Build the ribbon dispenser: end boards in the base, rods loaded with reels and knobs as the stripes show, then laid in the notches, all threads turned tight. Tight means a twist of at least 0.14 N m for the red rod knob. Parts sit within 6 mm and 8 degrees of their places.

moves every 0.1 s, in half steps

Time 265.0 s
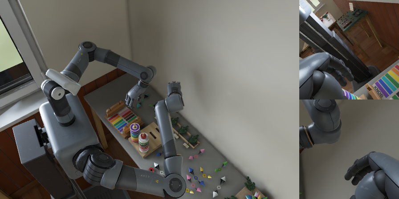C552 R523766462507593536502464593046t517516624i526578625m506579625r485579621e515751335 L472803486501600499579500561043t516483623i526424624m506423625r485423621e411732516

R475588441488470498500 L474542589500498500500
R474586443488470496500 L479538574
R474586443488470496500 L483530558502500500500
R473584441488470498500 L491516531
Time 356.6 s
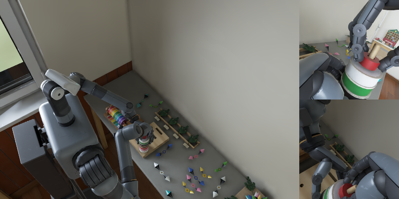C552 R485823438499600500561501579023t516527623i525566625m506568625r486561621e472798331 L486843439499550413400502502051t519487623i527420625m506418624r485424621e389777502

R500500502500534500500
R500500502498534500500
R502500502498534500500
R502500500500532498500e484510526
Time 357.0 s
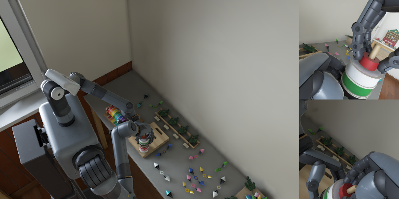C552 R485823438499600500581501558023t516527623i525566625m506568625r486561621e466801337 L486843439499550413400502502051t519487623i527420625m506418624r485424621e389777502

R502500500500532500500
R502500500500534500500
R502500500498534500500
R502500502498532500500i498481493
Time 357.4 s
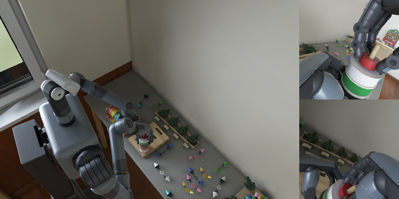C552 R485823437499600500594501535023t516527623i525566625m506568625r486561621e462803343 L486843439499550413400502502051t519487623i527420625m506418624r485424621e389777502

R502500502500532500500
R502500500500528500500
R502500500500520500500
R502500500500512500500
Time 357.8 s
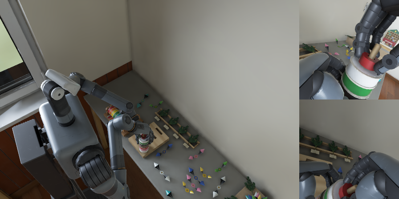C552 R485823438499600500599501517023t516527623i525566625m506568625r486561621e457804349 L486843439499550413400502502051t519487623i527420625m506418624r485424621e389777502

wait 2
Rt504523493i499485495m500491497
Rt501508498i500495499m500497499
Rt500499500i500501500m500501500r500501500
Rt500499500i500501500m500501500r500502500
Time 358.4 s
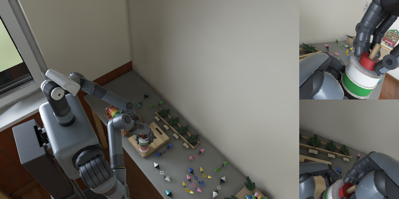C552 R485823438499600500599501513026t516526623i525567625m506569625r486561621e457804349 L486843439499550413400502502051t519487623i527420625m506418624r485424621e389777502

Rt500498500i500501500m500502500r500503500
Rt500498500i500502500m500502500r500503500
Rt500494500i501505500m500505500r499507500
Rt501492500i501509499m500507499r499511500
Rt501494500i501507499m500504499r499511500
